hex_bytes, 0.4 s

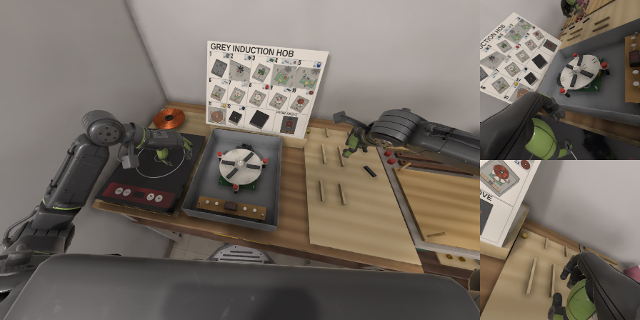R 368 435 351, 1 100 1, 51 -1 86, 14, tips 18 26 106, 17 67 108, 6 44 74, -10 40 66, -21 39 59. L -204 442 315, 2 100 3, -83 3 -55, 37, tips 15 -21 124, 23 -73 125, 7 -72 125, -10 -40 66, -22 -39 60. Base. Head 3 55. Camera 551, 0 82 58, 100 0 0

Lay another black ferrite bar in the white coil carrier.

3CB9828F1820800C95DA78008008008008008008008008008008008008008008008027FC7FF8008008009DF800800800800800800800800800800800800800800800800800800800800
